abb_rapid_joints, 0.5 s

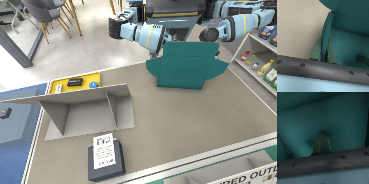R joints 135 15 -102 97 -84 73 -94, 502 4 16, 10 10 -99, -9 -99 -11, 0. L joints 140 38 -107 122 -114 72 -96, 531 133 45, 52 -5 -85, -9 -100 0, 11. Torso joints 325. Base. Camera 1064 -153 587, -61 -8 -78, -5 100 -7
T_ROB_R: MoveAbsJ [134.7,14.9,-102.4,96.8,-83.8,73.1,-93.6], vmax, fine, tool0;
T_ROB_R: g_MoveTo 0.0;
T_ROB_L: MoveAbsJ [140.0,38.2,-107.4,121.9,-113.9,71.7,-95.9], vmax, fine, tool0;
T_ROB_L: g_MoveTo 10.9;
Set_torso [324.7];
Set_base [0.0,0.0,0.0];

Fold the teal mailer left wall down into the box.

T_ROB_R: MoveAbsJ [133.9,14.6,-103.1,96.3,-84.4,72.5,-93.8], vmax, fine, tool0;
T_ROB_L: MoveAbsJ [136.9,37.6,-108.9,120.9,-117.4,70.1,-94.8], vmax, fine, tool0;
T_ROB_L: g_MoveTo 8.5;
Set_base [0.0,0.1,0.0];
